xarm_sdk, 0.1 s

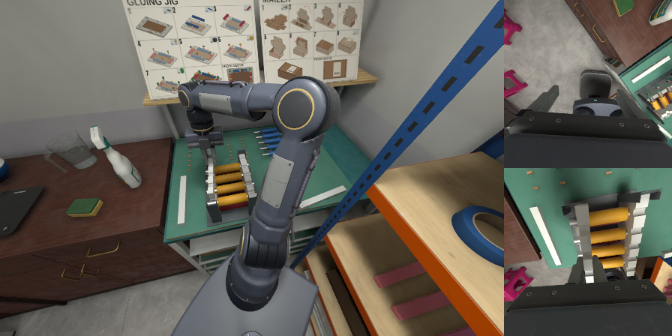R 356 -337 204, -11 12 -99, -75 -66 0, 16. L 458 146 391, 0 0 -100, 0 -100 0, 110. Base. Head -58 49. Camera 14 -67 638, 35 -56 -75, -85 -53 0
right.set_servo_cartesian([355.6, -337.0, 203.8, 179.8, 9.5, -48.9])
right.set_gripper_position(124)
left.set_servo_cartesian([458.4, 145.8, 391.2, -180.0, 0.1, 0.0])
left.set_gripper_position(850)
base.move(0.0, 0.0, 0.0)
head.move(-57.9, 48.9)

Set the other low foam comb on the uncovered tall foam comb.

right.set_servo_cartesian([364.1, -323.8, 198.0, 179.9, 9.9, -45.8])
right.set_gripper_position(108)
left.set_servo_cartesian([458.1, 145.7, 391.4, -180.0, 0.1, 0.0])
base.move(0.0, 0.1, 0.0)
head.move(-57.8, 48.8)
